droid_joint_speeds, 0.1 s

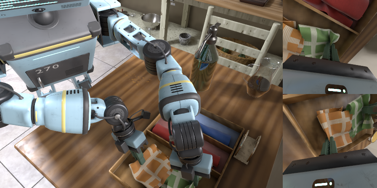R joints 131 -3 -106 72 77 -61 -28, 616 109 795, 42 17 -89, 84 31 45, 3. L joints 125 12 -101 37 -93 73 -28, 758 219 792, 25 11 -96, 78 57 26, 3. Torso joints 287. Base. Camera 912 -52 1446, -62 35 -71, 50 87 0

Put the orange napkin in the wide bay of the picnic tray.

[0.00, 0.00, 0.00, 0.00, 0.00, 0.00, 0.00, 0.98, 0.00, 0.00, 0.00, 0.00, 0.00, 0.01, 0.01, 0.83, 0.000, 0.000, 0.000, 0.00]
